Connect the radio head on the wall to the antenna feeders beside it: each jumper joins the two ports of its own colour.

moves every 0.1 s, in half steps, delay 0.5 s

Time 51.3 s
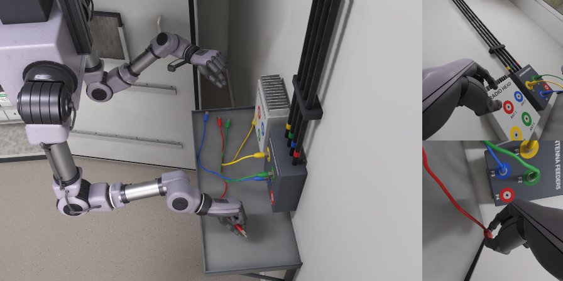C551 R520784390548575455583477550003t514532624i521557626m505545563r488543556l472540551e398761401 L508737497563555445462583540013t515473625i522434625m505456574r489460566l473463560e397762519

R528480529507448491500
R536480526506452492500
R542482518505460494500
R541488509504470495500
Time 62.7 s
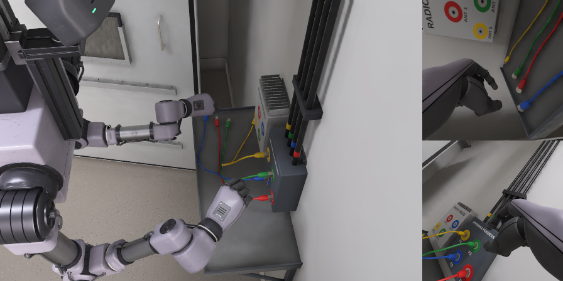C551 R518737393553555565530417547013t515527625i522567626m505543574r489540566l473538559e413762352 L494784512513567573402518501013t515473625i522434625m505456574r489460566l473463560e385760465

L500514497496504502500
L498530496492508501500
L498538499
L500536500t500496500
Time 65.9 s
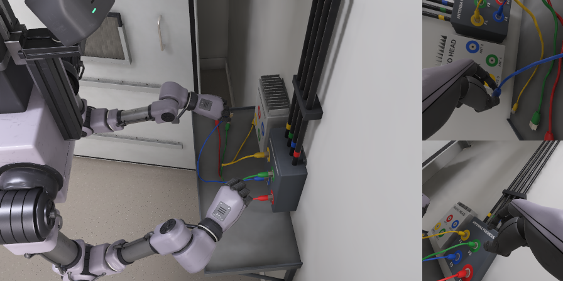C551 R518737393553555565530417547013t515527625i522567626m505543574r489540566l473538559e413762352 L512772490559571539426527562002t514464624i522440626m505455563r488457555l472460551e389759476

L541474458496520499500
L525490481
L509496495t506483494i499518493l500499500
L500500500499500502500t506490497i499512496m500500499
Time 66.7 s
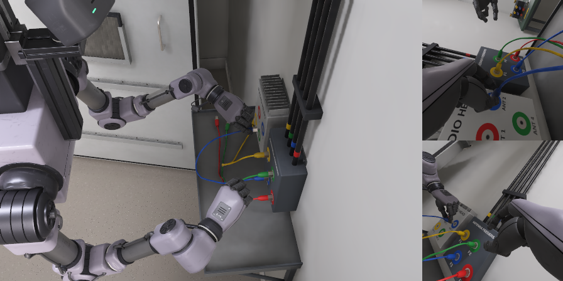C551 R518737393553555564530417547013t515527625i522567626m505543574r489540566l473538559e413762352 L529753461573568492474539588001t513464624i522440626m505455563r488457555l472460551e415757481

L505500504499504502500t502486495i499513495
L511500506499506504500
L513500506499504504500
L514500501
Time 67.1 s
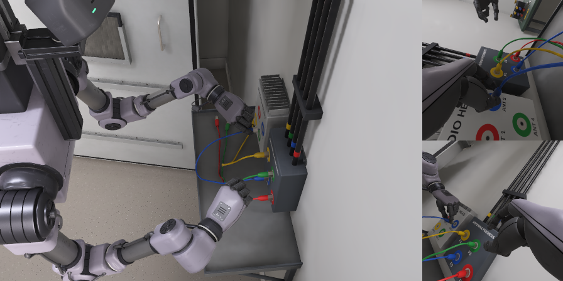C551 R518737393553555565530417547013t515527625i522567626m505543574r489540566l473538559e413762352 L529753461573568492474539588003t516465625i522440626m505455562r488457555l472459551e415757481

L513500500
L514498501
L518496504t503485495i499515494m500500501
L520494503t503482494i498517493
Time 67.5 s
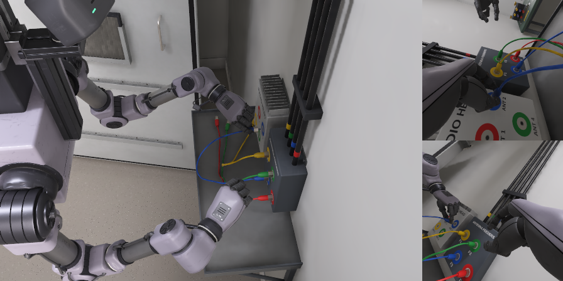C551 R518737393553555565530417547013t515527625i522567626m505543574r489540566l473538559e413762352 L530753461572569490475539589002t515465624i522440626m505455562r488457555l472459551e417756482

L522494502t503478492i498519492
L523494503501500498500t503476491i498521491
L528494504t503473489i498524489
L528494504t504471487i498526487
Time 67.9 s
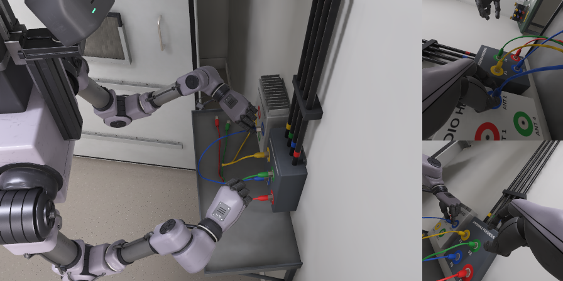C551 R518737393553555564530417547013t515527625i522567626m505543574r489540566l473538559e413762352 L532753461571570489475539589003t515465624i522440626m505455562r488457555l472459551e420755482

L523492506t503471487
hold
hold
hold
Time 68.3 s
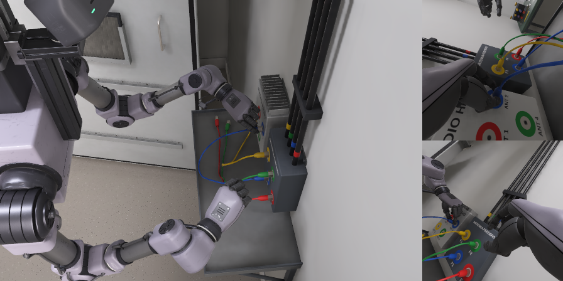C551 R517737393552556564531417547013t515527625i522567626m505543574r489540566l473538559e413762352 L534752462570570489475539589002t515465624i522441625m505455563r488457555l472459551e423754482

hold
L509496502500498497500t502472488i498525488
L496500499t502473489
L493500499
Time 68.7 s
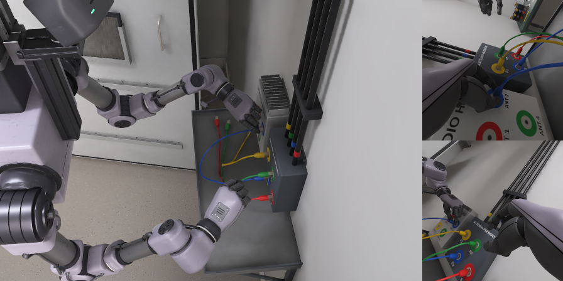C551 R517737393552556564531417547013t515527625i522567626m505543574r489540566l473538559e413762352 L535753462569571488476539589002t516465624i522441625m505455563r488457555l472459551e424754481

L496500499500500500500t504474489i498524489
hold
hold
Lt504481493i498518492
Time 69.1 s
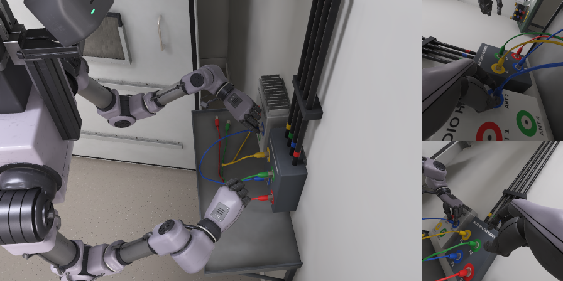C551 R517737393552556564531417547013t515527625i522567626m505543574r489540566l473538559e413762352 L535753462570571488475539589002t515465624i522441625m505455563r488457555l472459551e424754481

L500500500t501493498i499506498
Lt500501500i500499500
hold
Lt500501500
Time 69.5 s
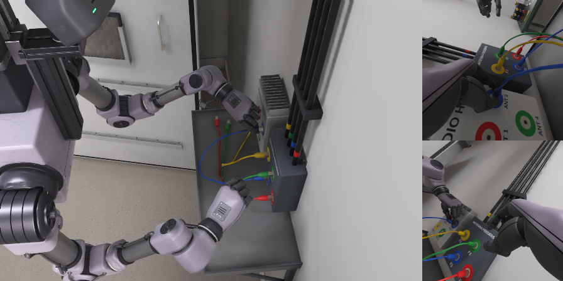C551 R518737393553555565530417547013t515527625i522567626m505543574r489540566l473538559e413762352 L535753462570570489475539589002t513465624i521441625m505455563r488457555l472459551e422755481

Li500500499
Lt500502500i500497500
Lt501507500i501493500m500501503r500501503l500501502
Lt502507499m500500506r500501505l500501504
Lt502504500i500497500m500500506r500501505l500501504
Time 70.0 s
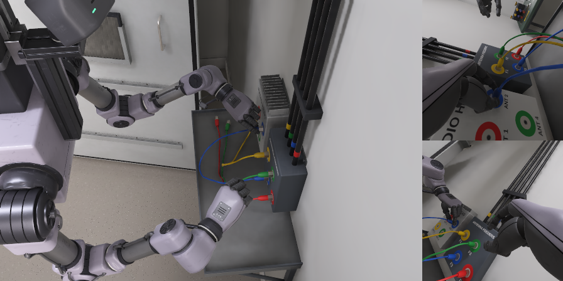C551 R518737393553555565530417547013t515527625i522567626m505543574r489540566l473538559e413762352 L535753462570570488475539589005t513467624i522439626m505455563r488457555l472459551e422755481

L497498500i500501500m500500506r500501505l500501505
L482482504502494501500m500501505r500501505l500501504
L464470510504486501500i500501500m500501504r500501504l500501504
L452478531506470502500r500501503l500501502
L449496554508454503500
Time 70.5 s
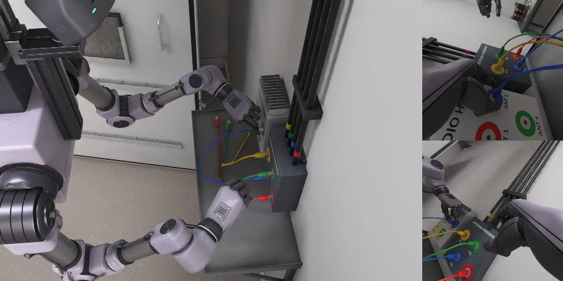C551 R518737393553555565530417547013t515527625i522567626m505543574r489540566l473538559e413762352 L535753462570571488475539589014t514473624i522433625m505456567r488458559l472460553e422755482

L459524562509444505500m500500501r500501501l500501501
L473550560510440503500
L483564558512436504500
L484568556512438504500
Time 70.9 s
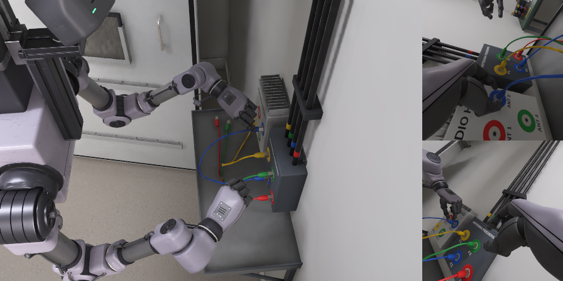C551 R518737393553555565530417547013t515527625i522567626m505543574r489540566l473538559e413762352 L530749464570571495469537587013t515473624i522434625m505457573r489459565l473462558e419755482

L484570556513438506500
L484572556515438507500
L484578559515438507500
L487580559516442505500
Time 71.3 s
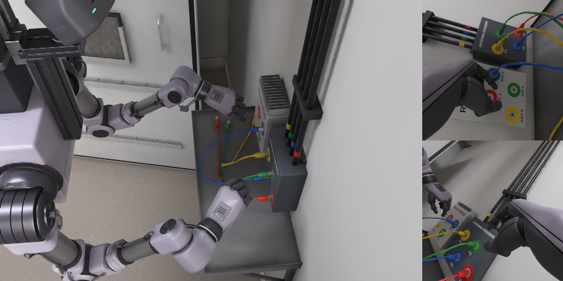C551 R518737393553555565530417547013t515527625i522567626m505543574r489540566l473538559e413762352 L522755478564572527436531570013t515473624i522434625m505457574r489460566l473463560e406759475

L490582558516448505500
L494582553515454504500
L498570542509470502500
L499558530504484501500
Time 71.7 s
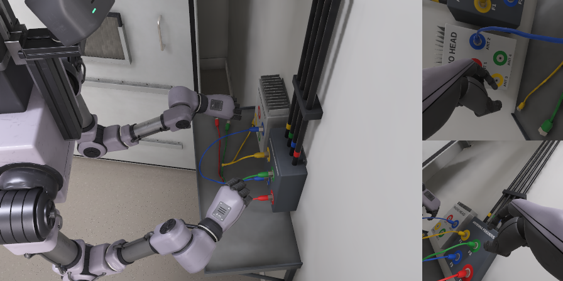C551 R518737393553555564530417547013t515527625i522567626m505543574r489540566l473538559e413762352 L517770491542571557410523537013t515473624i522434625m505457574r489460566l473463560e402762456

L499532514502494501500
L499514504
hold
L500500500
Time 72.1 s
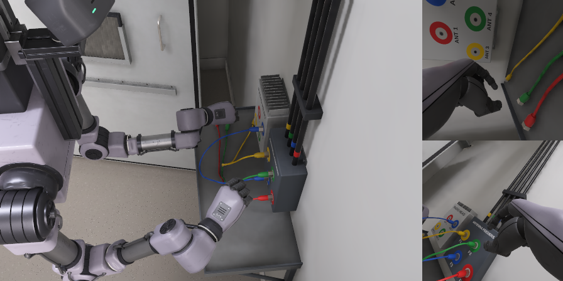C551 R518737393553555564530417547013t515527625i522567626m505543574r489540566l473538559e413762352 L514786503516566574402518505013t515473624i522434625m505457574r489460566l473463560e404762454

L500502500
L498516499497504500500
L498530496494506501500
L497536498
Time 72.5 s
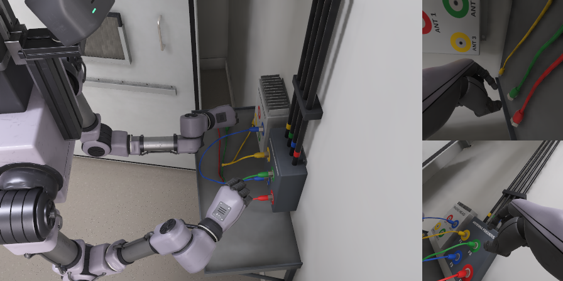C551 R518737393553555565530417547013t515527625i522567626m505543574r489540566l473538559e413762352 L514792506512565575401517501013t515473624i522434625m505457574r489460566l473463560e405762457

L498536499t500498500i500501500
L500532500t500495500i500504500
L500524500t500495500
L500512500t500495500i500504500
Lt501496500i500505500
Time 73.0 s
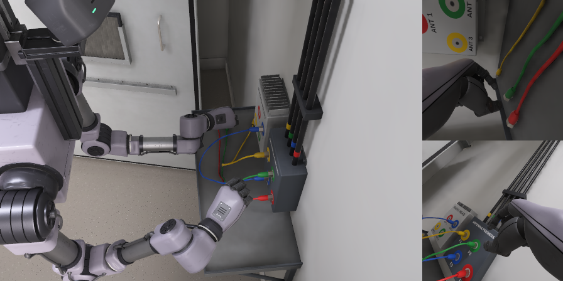C551 R518737393553555565530417547013t515527625i522567626m505543574r489540566l473538559e413762352 L514795506514567573402517503013t515473624i522434625m505457574r489460566l473463560e405762458

Lt501496500
Li500505500
Lt501492497i499508497m500500499r500500499l500500499
L497506500t502483494i499516493m500500497r500500497l500500497
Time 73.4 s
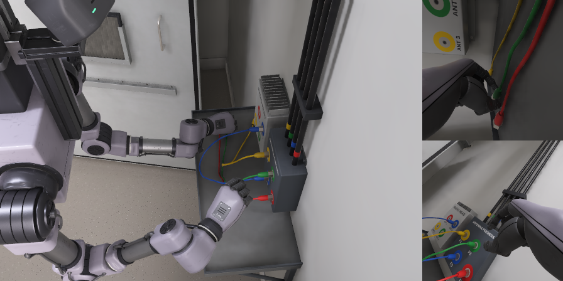C551 R518737393553555564530417547013t515527625i522567626m505543574r489540566l473538559e413762352 L514801506514567573401517504009t515470624i522436625m505457574r489460566l473463560e405762459

Lt503476490i498523488
Lt503478492m500500497r500500497l500500497
Lt505479492i498523490m500500497r500500497l500500498
Lm500500497l500500498
